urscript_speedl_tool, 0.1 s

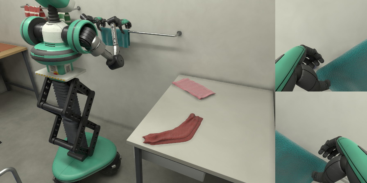R -119 416 1760, 25 85 46, 40 -52 75, 46, tips 15 16 125, 21 78 125, 4 77 125, -12 78 122, -28 80 109. L -324 414 1868, 24 85 47, -40 53 -75, 46, tips 15 -16 124, 21 -77 125, 4 -77 125, -13 -78 122, -27 -80 109. Base. Camera 976, -2 50 87, 100 4 0

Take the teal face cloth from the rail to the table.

speedl(in_tool([0.000, 0.000, 0.026, 0.00, 0.00, 0.00]), a=5) # right
rq_move(137) # right
set_thumb([0.000, 0.000, 0.000]) # right
set_index([0.000, 0.000, 0.000]) # right
set_middle([0.000, 0.000, 0.000]) # right
set_ring([0.000, 0.000, 0.000]) # right
set_little([0.000, 0.000, 0.000]) # right
speedl(in_tool([0.000, 0.003, 0.022, 0.00, 0.00, 0.00]), a=5) # left
rq_move(138) # left
set_thumb([0.000, 0.000, 0.000]) # left
set_index([0.000, 0.000, 0.000]) # left
set_middle([0.000, 0.000, 0.000]) # left
set_ring([0.000, 0.000, 0.000]) # left
set_little([0.000, 0.000, 0.000]) # left
set_base([0.000, 0.000, 0.00])
